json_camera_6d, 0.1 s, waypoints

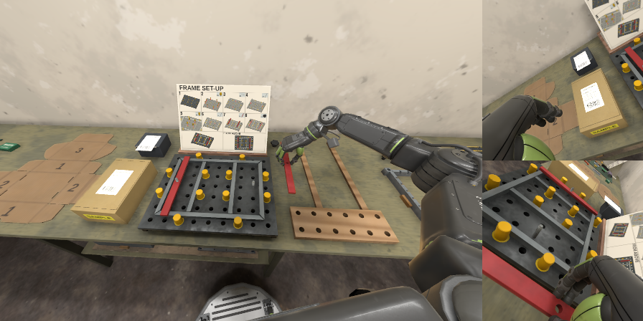R 190 7 656, -1 72 69, -100 -5 3, 19, tips 15 31 123, 23 65 125, 5 65 124, -10 43 56, -22 42 51. L -473 65 234, 0 71 71, 18 70 -70, 96, tips 15 12 123, 21 -106 124, 4 -106 125, -13 -107 122, -28 -104 102. Base. Head -10 45. Camera 1390, 0 -71 -71
{"right": {"position": [0.190, 0.007, 0.656], "rotation": [-0.056, 0.688, -0.723, -0.998, -0.046, 0.033], "gripper": 0.019, "thumb": [0.015, 0.031, 0.123], "index": [0.023, 0.065, 0.125], "middle": [0.005, 0.065, 0.124], "ring": [-0.010, 0.043, 0.056], "little": [-0.022, 0.042, 0.051]}, "left": {"position": [-0.473, 0.065, 0.234], "rotation": [0.984, -0.123, 0.125, 0.176, 0.696, -0.697], "gripper": 0.096, "thumb": [0.015, 0.012, 0.123], "index": [0.021, -0.106, 0.124], "middle": [0.004, -0.106, 0.125], "ring": [-0.013, -0.107, 0.122], "little": [-0.028, -0.104, 0.102]}, "base": [0.000, 0.000, 0.000], "head": [-0.176, 0.784]}

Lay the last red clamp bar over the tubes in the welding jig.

{"right": {"position": [0.188, 0.007, 0.654], "rotation": [-0.056, 0.688, -0.724, -0.998, -0.055, 0.025], "gripper": 0.005, "thumb": [0.018, 0.060, 0.111], "index": [0.022, 0.051, 0.120], "middle": [0.006, 0.052, 0.119], "ring": [-0.010, 0.042, 0.056], "little": [-0.022, 0.042, 0.051]}, "left": {"position": [-0.473, 0.064, 0.235], "rotation": [0.984, -0.126, 0.125, 0.177, 0.695, -0.697], "gripper": 0.096, "thumb": [0.015, 0.012, 0.123], "index": [0.021, -0.106, 0.124], "middle": [0.004, -0.106, 0.125], "ring": [-0.013, -0.107, 0.122], "little": [-0.028, -0.104, 0.102]}, "base": [0.000, 0.000, 0.000], "head": [-0.175, 0.784]}
